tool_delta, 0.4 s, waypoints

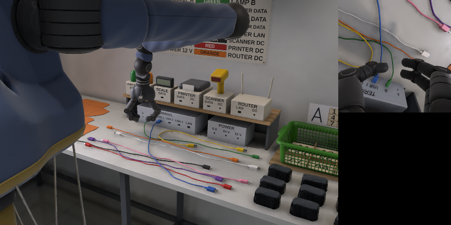R -120 588 1474, -4 99 12, -99 -5 10, 29, tips 0 -26 159, 15 25 160, -15 25 160. Base. Camera 662, 0 35 94, 100 0 0

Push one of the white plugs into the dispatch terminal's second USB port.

R503534502495504449501t500500500i500500500m500500500 B500500500
